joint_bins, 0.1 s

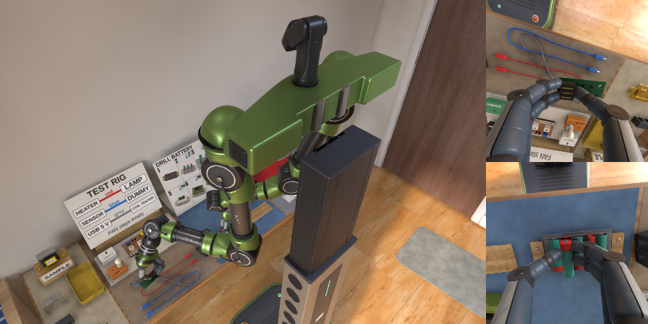R joints -47 12 61 -21 -104 -45, 347 30 52, -12 5 -99, 0 100 5, 11, tips 0 -15 145, 12 13 146, -12 13 145. L joints 30 -12 103 -38 -79 -106, 330 445 149, 0 0 -100, -19 98 0, 16, tips 0 17 145, 12 -16 146, -12 -16 146. Torso joints 814. Base. Camera -474 640 1409, 57 -48 -67, -66 -75 -2

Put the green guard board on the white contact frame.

128 129 123 128 131 129 0 128 128 128 128 128 128 128 128 128 128 128 128 128 128 128 2 128 128 128 128 128 128 128 128 128 128 128 128 128
